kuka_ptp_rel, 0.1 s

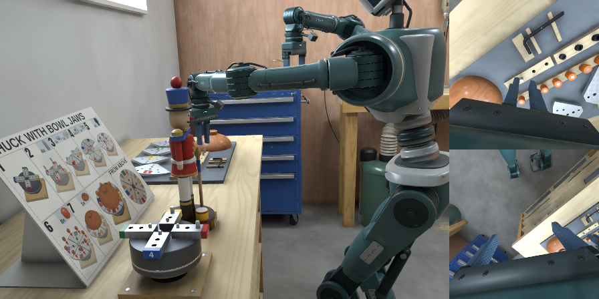R joints 116 33 -90 104 -66 98 -108, 402 -109 282, 0 0 -100, 0 100 0, 110. L joints 86 24 -90 54 88 -87 15, 610 200 80, 0 0 -100, 27 96 0, 20. Torso joints 407. Base. Camera -249 1217 403, 58 -77 -26, -81 -59 -6

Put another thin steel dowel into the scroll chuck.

R: PTP_REL {A1 -0.02, A2 0.05, A3 -0.01, A4 0.01, A5 -0.02, A6 -0.01, A7 -0.05}
L: PTP_REL {A1 -0.59, A2 -0.84, A3 -0.03, A4 -1.20, A5 -0.26, A6 0.55, A7 -0.34}
